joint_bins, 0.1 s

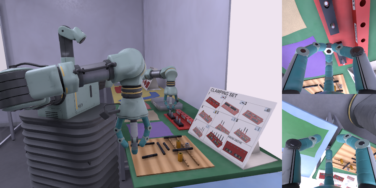R joints 110 53 -97 101 -117 119 73, 481 -301 211, 0 0 -100, -43 90 0, 40, tips 0 -29 147, 24 14 147, -24 14 147. L joints 76 78 -71 95 -132 118 18, 419 519 101, 0 -1 -100, 75 66 -1, 14, tips 0 14 145, 13 -7 146, -13 -7 146. Torso joints 303. Base. Camera 707 -835 486, -34 92 -20, 94 34 -3

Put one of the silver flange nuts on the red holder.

128 128 128 128 128 128 128 72 128 128 128 128 128 128 128 128 128 125 129 129 123 130 123 128 1 128 128 128 128 128 128 128 128 128 128 128 128 128
